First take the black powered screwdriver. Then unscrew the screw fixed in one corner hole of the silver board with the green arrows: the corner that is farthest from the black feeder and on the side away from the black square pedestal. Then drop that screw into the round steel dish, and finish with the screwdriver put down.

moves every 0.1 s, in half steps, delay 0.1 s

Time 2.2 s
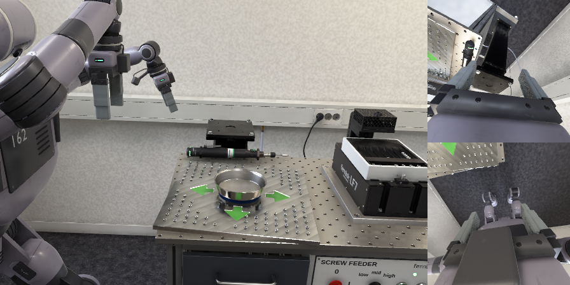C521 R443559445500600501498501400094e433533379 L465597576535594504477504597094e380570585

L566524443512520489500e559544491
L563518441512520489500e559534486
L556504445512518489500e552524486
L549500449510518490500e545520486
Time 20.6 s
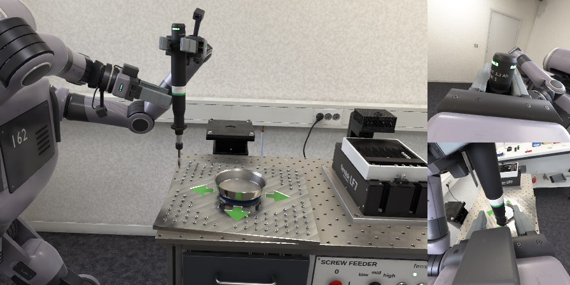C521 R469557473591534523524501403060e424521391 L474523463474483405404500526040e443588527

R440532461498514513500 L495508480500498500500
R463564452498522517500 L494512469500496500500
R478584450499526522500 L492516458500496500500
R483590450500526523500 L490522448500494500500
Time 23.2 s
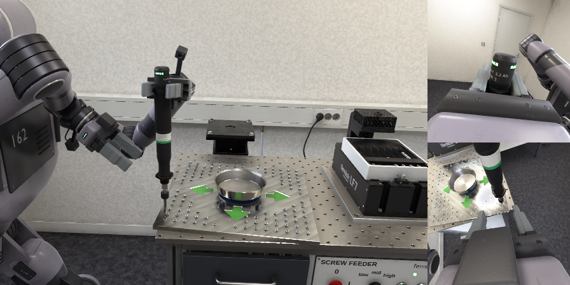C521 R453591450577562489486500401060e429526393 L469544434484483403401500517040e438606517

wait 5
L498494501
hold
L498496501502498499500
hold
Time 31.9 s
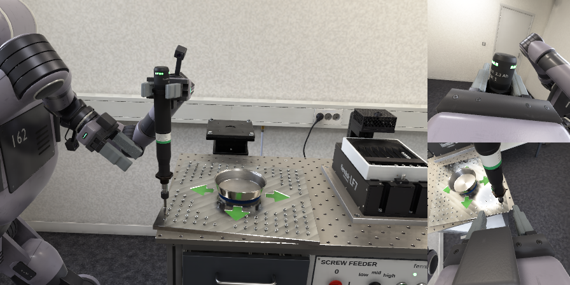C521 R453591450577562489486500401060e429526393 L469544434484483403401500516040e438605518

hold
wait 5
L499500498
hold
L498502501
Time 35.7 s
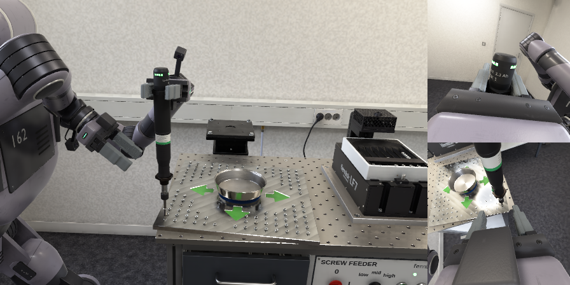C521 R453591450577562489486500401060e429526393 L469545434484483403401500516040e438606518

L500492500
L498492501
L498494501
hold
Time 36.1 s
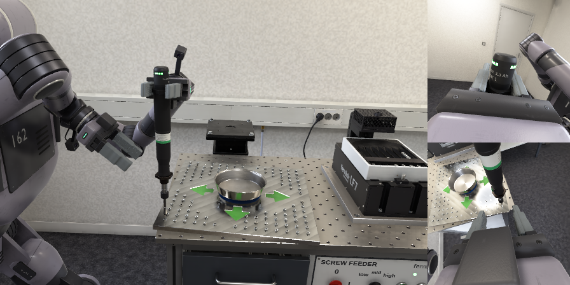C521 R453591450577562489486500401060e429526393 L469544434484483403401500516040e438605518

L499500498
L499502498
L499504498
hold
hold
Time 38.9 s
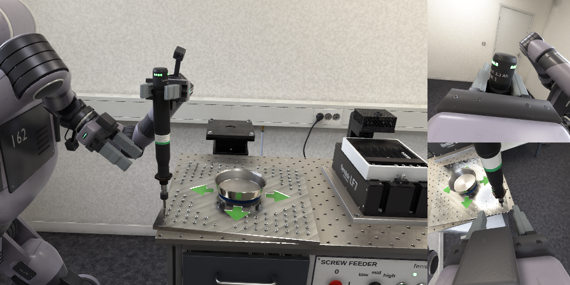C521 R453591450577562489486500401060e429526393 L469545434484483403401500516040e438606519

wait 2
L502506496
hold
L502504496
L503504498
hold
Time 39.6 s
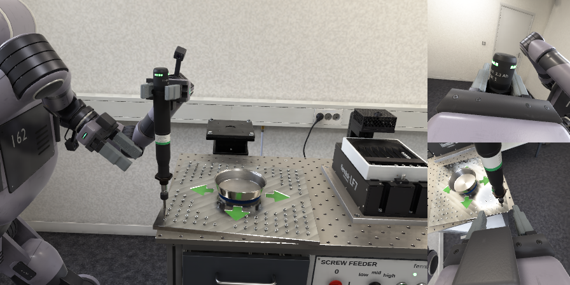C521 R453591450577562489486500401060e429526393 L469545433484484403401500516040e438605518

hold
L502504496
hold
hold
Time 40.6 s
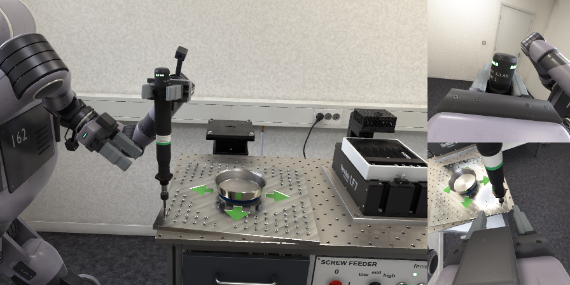C521 R453591450577562489486500401060e429526393 L469545433485484402401499516040e438605518

L503502498
L502502496
hold
L503502498
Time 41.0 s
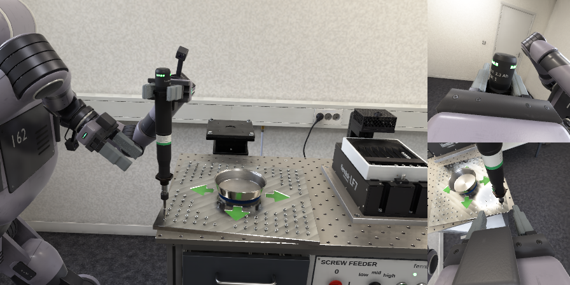C521 R453591450577562489486500401060e429526393 L470545432485485402401499516040e438605518

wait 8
L502500499
hold
hold
L502500499
hold
hold
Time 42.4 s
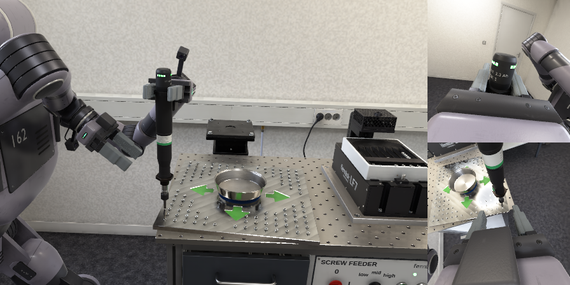C521 R453591450577562489486500401060e429526393 L470545432485484402401498516040e438604518

hold
hold
L501500497
hold
hold
L500500500
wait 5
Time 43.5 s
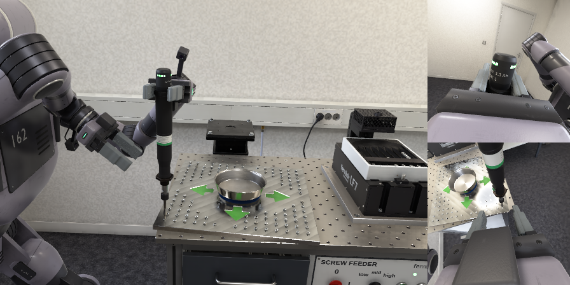C521 R453591450577562489486500401060e429526393 L470545432485484402401498516040e438604517

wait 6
L499496498
L499498498
hold
L497500499
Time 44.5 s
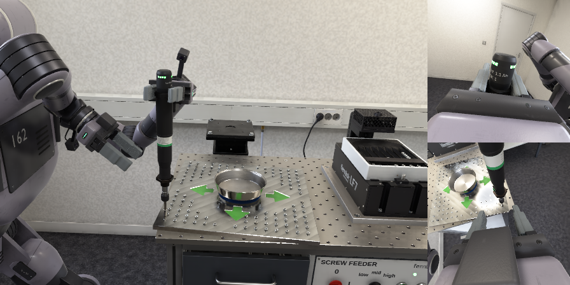C521 R453591450577562489486500401060e429526393 L470545432485484402401499516040e438605517

hold
L500500500
hold
L500500500
L495500507495500499500
L492500514488500500500
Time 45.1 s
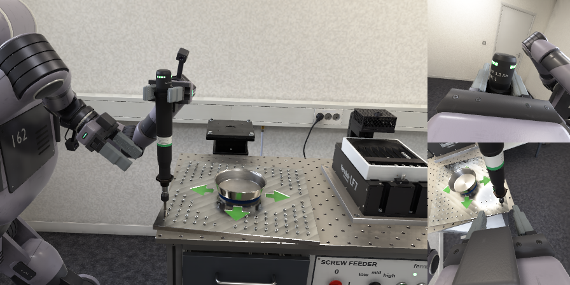C521 R453591450577562489486500401060e429526393 L470545432485484402401499516040e438606517

L493498511482500501500
L498498504477502504500
R500500500 L501498502475502505500
L503500501480500505500
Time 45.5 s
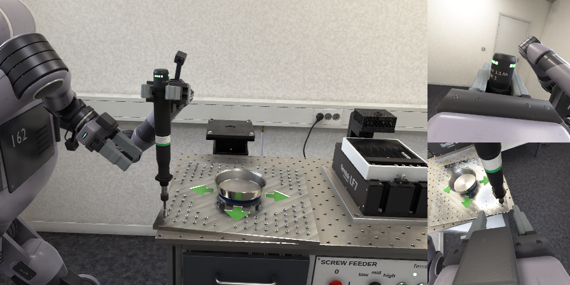C521 R453591450577562489486500401060e429526393 L469544434485474405401501516041e436610516

L503502501489500504500
hold
hold
hold
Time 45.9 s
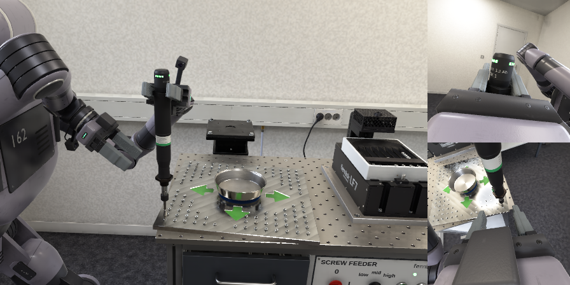C521 R453591450577562489486500401060e429526393 L469543435485466407401501516040e434613513

L501504497495500503500
L501502497493500504500
L500502500490500503500
L500500500490502503500
hold
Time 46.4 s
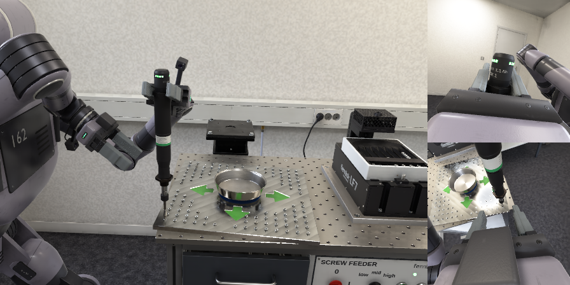C521 R453591450577562489486500401060e429526393 L469543435485462409401501516040e433614512

L502502499495500503500
L503502498
hold
hold
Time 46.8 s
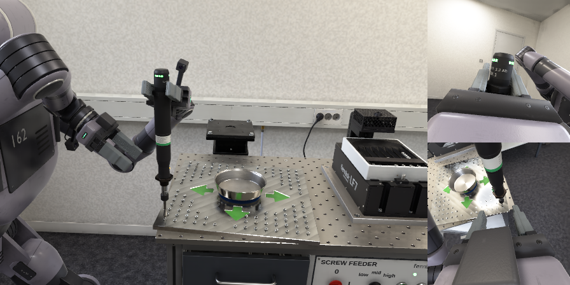C521 R453591450577562489486500401060e429526393 L469542435485460410401501516040e433614511

hold
L502504499
hold
L502504499498500504500
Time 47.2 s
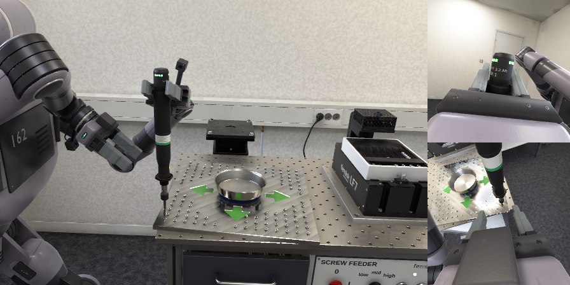C521 R453591450577562489486500401060e429526393 L469542435485460410401501516040e433614511

hold
L502504499
hold
L502504499
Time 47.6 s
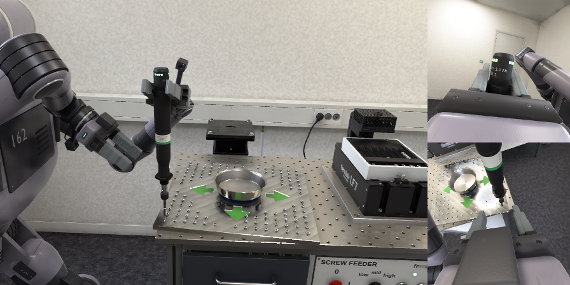C521 R453591450577562489486500401060e429526393 L469542435485460410401501516040e433614511

hold
L501504497
L501504497
L502504499498500504500
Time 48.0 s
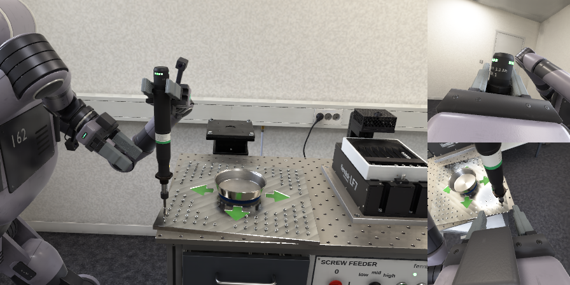C521 R453591450577562489486500401060e429526393 L469541435485460410401501516040e433614511

L502504499
hold
hold
hold
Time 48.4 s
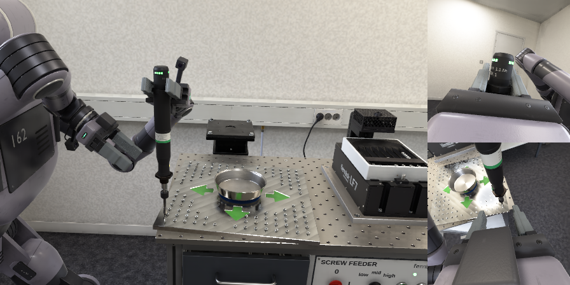C521 R453591450577562489486500401060e429526393 L469541435485459410401501516040e433614511

L502504499
L502506496505500501500
L500512493521500500500
L498518492535500496500
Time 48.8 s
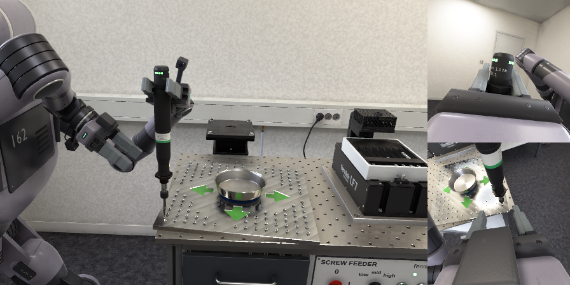C521 R453591450577562489486500401060e429526393 L469541435485460410401501516040e433614511

L499520494541500495500
L502514496530500496500
hold
L500502500501500497500
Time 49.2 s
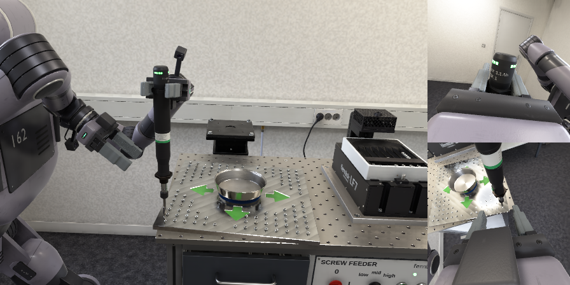C521 R453591450577562489486500401060e429526393 L469544433485482403401499516041e438605518

L500502500499500498500
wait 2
L500502500
L498500501
L498496501
L499492503
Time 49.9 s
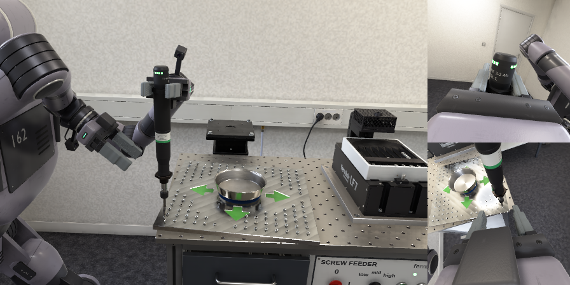C521 R453591450577562489486500401060e429526393 L469544433485483403401499516040e438605518

L501486502
L500478500
L500472500
L503466501
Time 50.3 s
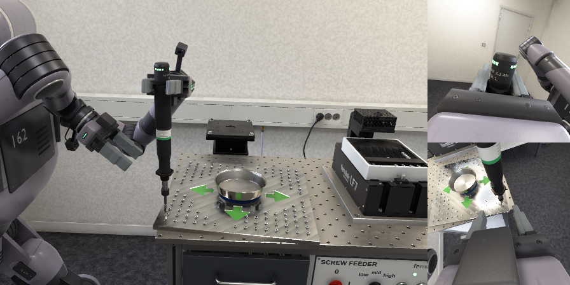C521 R453591450577562489486500401060e429526393 L469541433484482403401500516040e439604518

L505458501
R503490505501498497500 L507450512500502500500
R507472517500492493500 L508448530500504500500
R514448529502484487500 L512452553499506498500
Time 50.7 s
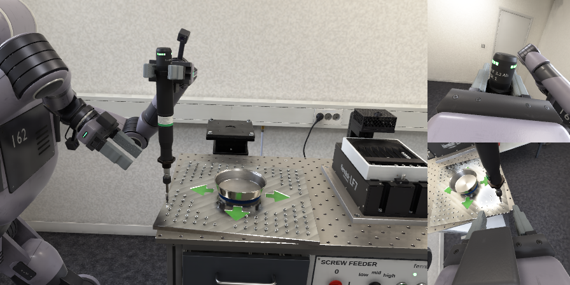C521 R454590451578561490487501401060e428526393 L471533435483482403401499517040e441598517

R519426540501478481500 L512460572499508498500
R522414545500476477500 L511468579499508498500
R521412548500476477500 L509474576500508500500
R521412548502474476500 L508478565500508500500
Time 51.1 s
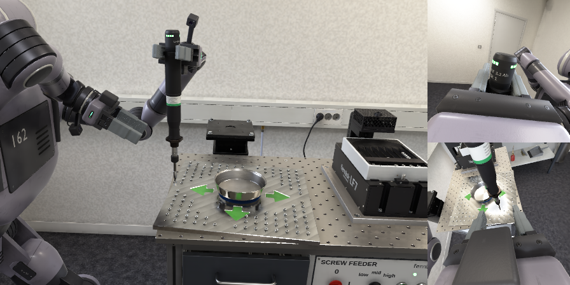C521 R458574460586550503503502400060e425521392 L473525450478482404402500522040e443591521

R521412548502474476500 L505482553499506498500
R520420542501478478500 L503484540499504498500
R515438533500482484500 L503490529500504500500
R508462521501488490500 L502494515
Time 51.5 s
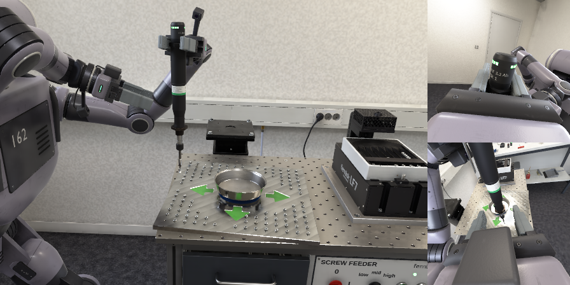C521 R462557469592536518520501402060e421518390 L475522461474482405403500526040e443587525

R502482508 L500494504
hold
R500500500
hold
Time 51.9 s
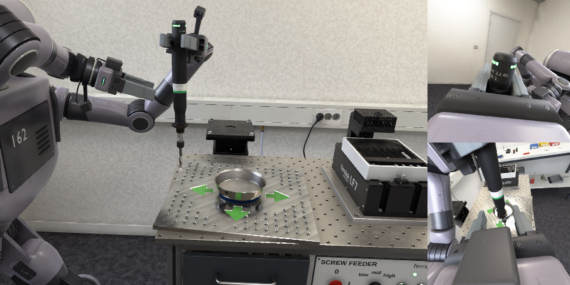C521 R463554471592533522523501403060e420517389 L475522462474482405404500527040e444586526

hold
hold
L497496499
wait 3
R511504503499500498500
R526510506499500498496
R542516508497500499500
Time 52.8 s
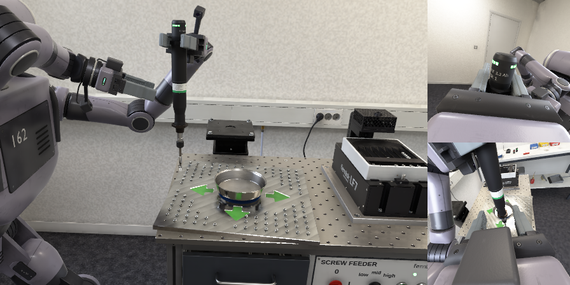C521 R464554471592533522523500403060e421517389 L475521462474482405404500527040e444586526

R550518510497500499494
R548518511499500498500
R545516511
R542514508499500498500
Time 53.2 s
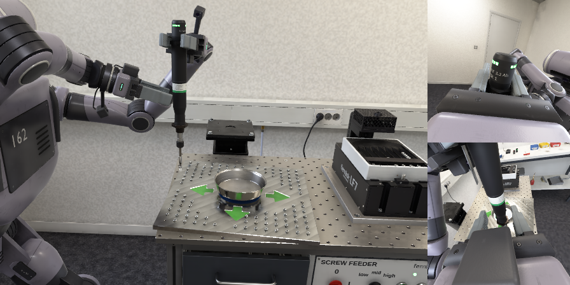C521 R473557473592532522523499403054e424521391 L475521462474482405404500527040e444586526

R536512509
R522506506
R507500500500500500497
R499500498500500500497
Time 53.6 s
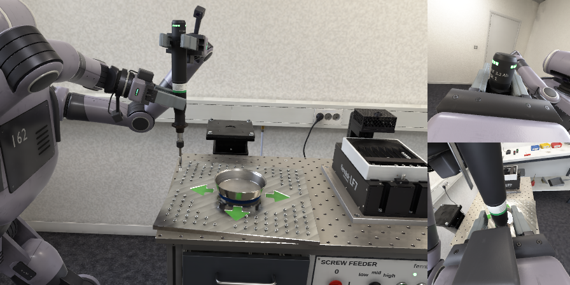C521 R481560475592532521523498403054e427524393 L475521462474482405404500527040e444586526

R497500499500500500460
R498500501500500500460
R498500501500500500460
R498498501500500500490
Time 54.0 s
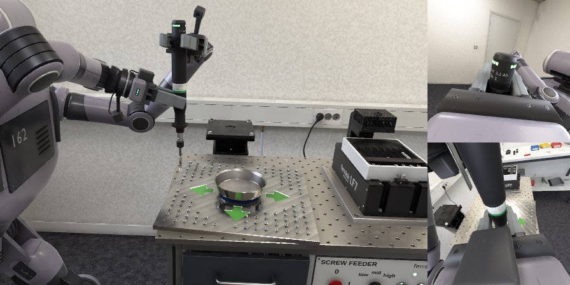C521 R481560475592532521523498403033e427524393 L475521462474482405404500527040e444586526

R500500500500500500490
R500500500500500500490
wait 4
L499500498500500500519
hold
hold
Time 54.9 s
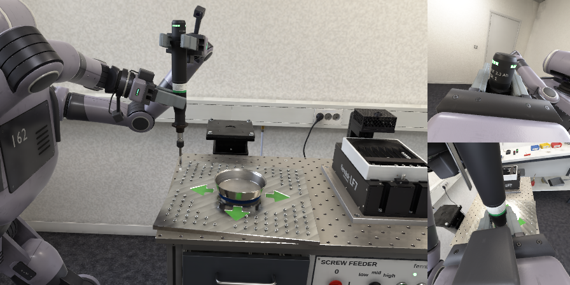C521 R481560475592532521523498403033e427524393 L475521462474482405404500527040e444586526

hold
R499492498
hold
L503504512
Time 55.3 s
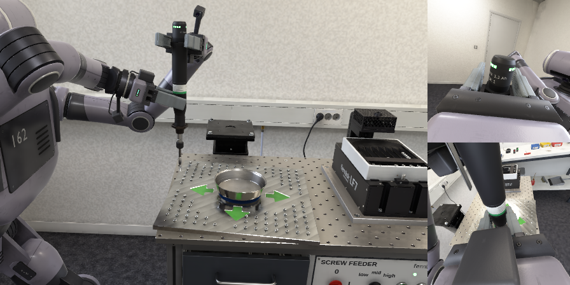C521 R481561475592533521523498403033e427524393 L475521462474482405404500527059e444586526

L508508534
L516512563
L521518585
L523534588504498500497
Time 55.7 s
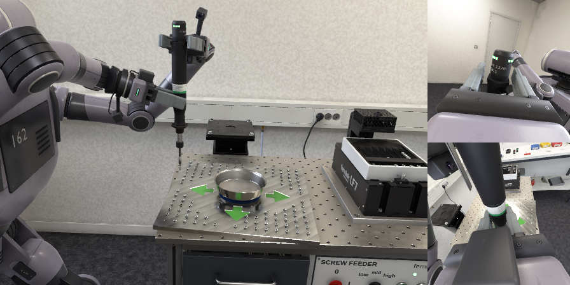C521 R481560475592532521523498403033e427524393 L476523468474482405404500527059e443586529

L519562572512494497500
L510586545521490497500
L501604518529488497495
L496612498531486498490
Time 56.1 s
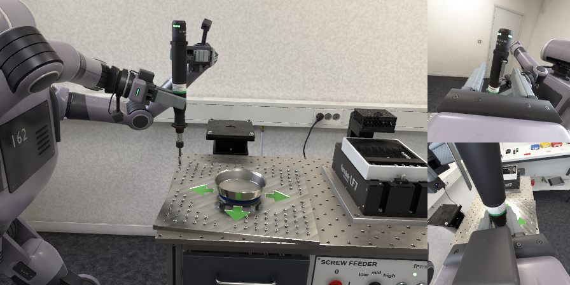C521 R481560475592532521523498403033e427524393 L481537484479492403402499522051e438591540

L494616490533484497500
L493616492533486497495
L493614492532486495500
L494614494530486496496
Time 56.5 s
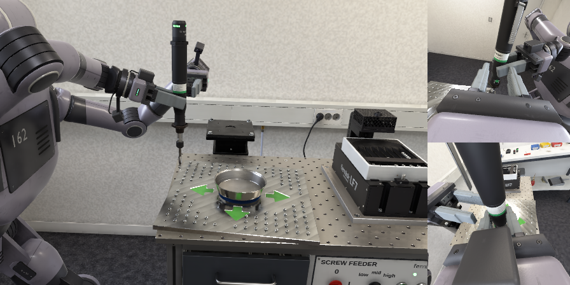C521 R481560475592532521523498403033e427524393 L480559483488512401401497512041e432599545

L494612494531486498500
L494616494533486497495
L494614494533484497500
L494600497529486497497
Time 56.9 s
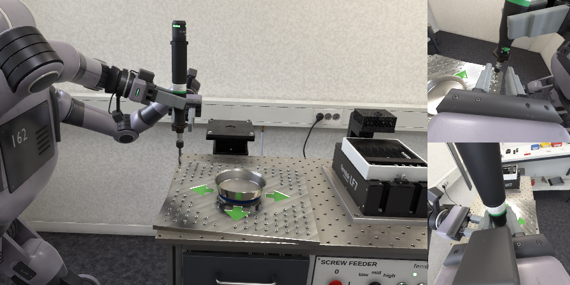C521 R481560475592532521523498403033e427524393 L479583481499535406400498500032e424607551

L496578500522490499500
L497548499513494499500
L499522498
hold
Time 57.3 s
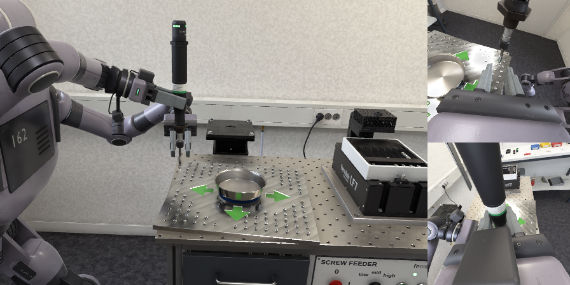C521 R481560475592532521523498403033e427524393 L478600481507549413400500492029e418610554

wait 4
L500498500
hold
L500498500
hold
hold
L498504492
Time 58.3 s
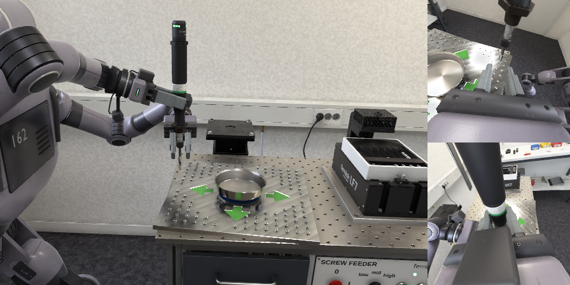C521 R481560475592532521523498403033e427524393 L478600481507549413400500492029e418611554

L498510485502500499496
L499518475
L501520469500500500494
L501518469
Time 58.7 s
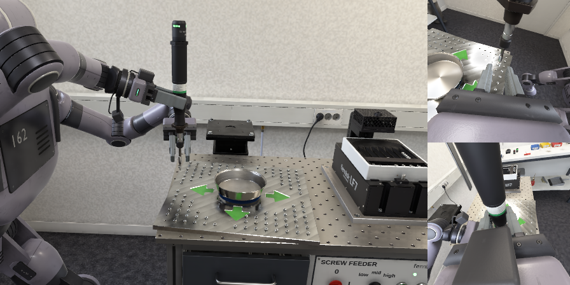C521 R481560475592532521523498403033e427524393 L478603477507550414400501492029e418612552

L501516474500500500497
L502514476
L500514477
L501508486
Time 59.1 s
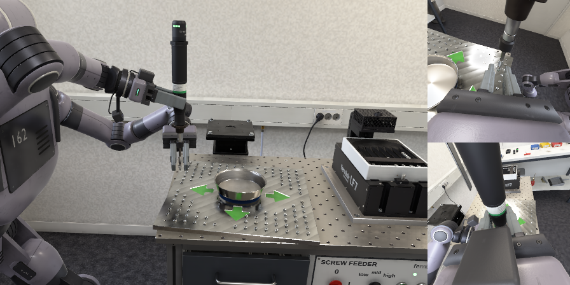C521 R481560475592532521523498403033e427524393 L478606472507550414400500492021e419614550

hold
L500498500
L500498500500500500478
hold
hold
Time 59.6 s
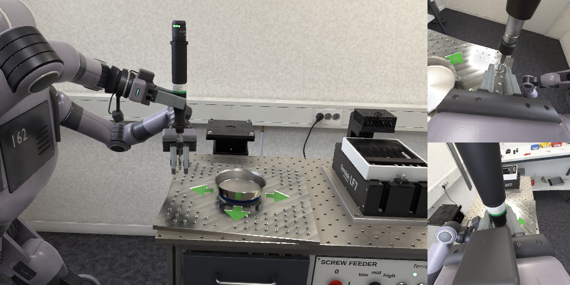C521 R481560475592532521523498403033e427524393 L478607470507550414400500492021e419614549

hold
hold
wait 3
L498508501
L498516501
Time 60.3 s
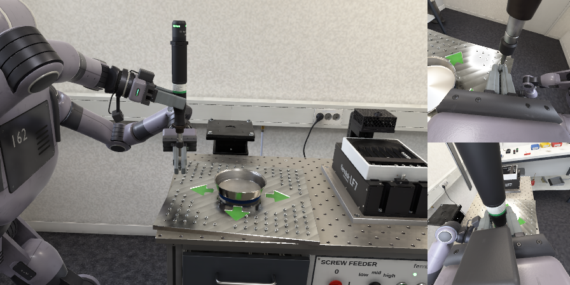C521 R481560475592533521523498403033e427524393 L478607470507550414400500492007e419614549

L498520501
L500518500
L504514500
L513510502
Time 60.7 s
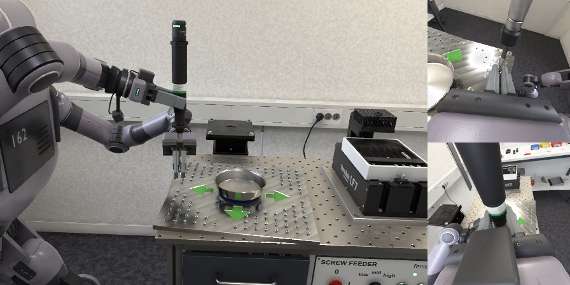C521 R481560475592532521523498403033e427524393 L478610470507550414400500492007e418615549

L531504505
L550500510503498501500
L567496516514492504500
L577494520525486507500
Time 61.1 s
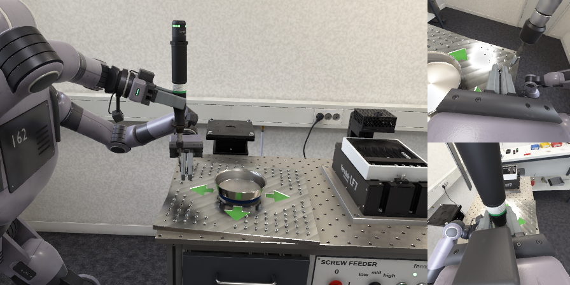C521 R481560475592532521523498403033e427524393 L485612471507550414400500492007e421614547

L569492520530482508500
L557492518532482507500
L549490518534482506500
L547490517535482508500
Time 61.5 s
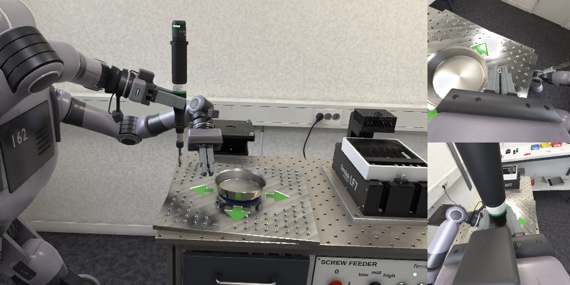C521 R481560475592532521523498403033e427524393 L500610476513569429402497479007e434600541

L545494518535480508500
L547498517533480509500
L549512518532482507500
L549528518529484506500
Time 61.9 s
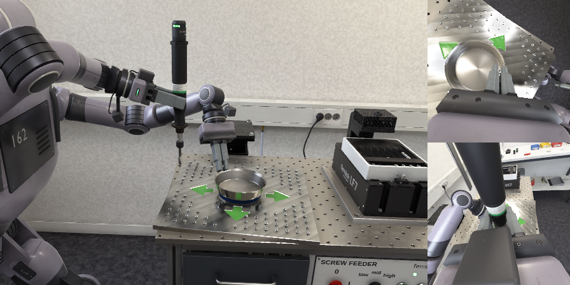C521 R481560475592532521523498403033e427524393 L509609479517583447406498467007e439592536

L539546515518490503500
L527554507507496500500
L516550504
L511536503
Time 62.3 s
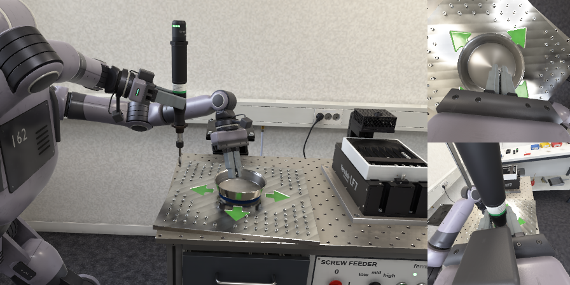C521 R481560475592532521523498403033e427524393 L517618482517590460408500460007e443588528

hold
L503506501
hold
L499500498
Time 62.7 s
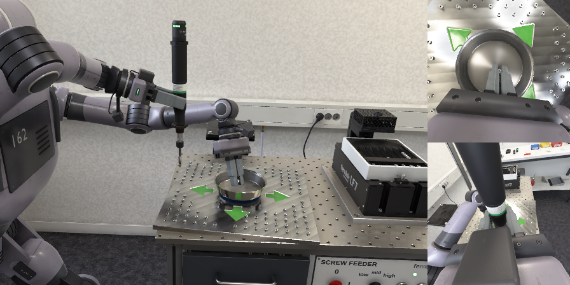C521 R481560475592532521523498403033e427524393 L519622482518590460408500460007e443589527

L497498499500500500517
hold
hold
hold
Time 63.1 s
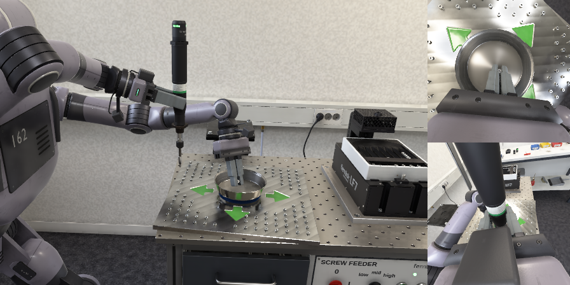C521 R481560475592532521523498403033e427524393 L519622482518590460408500460024e443589527

L500496500500500500506
L500474500
L499448498500500500509
L495418499497502499500
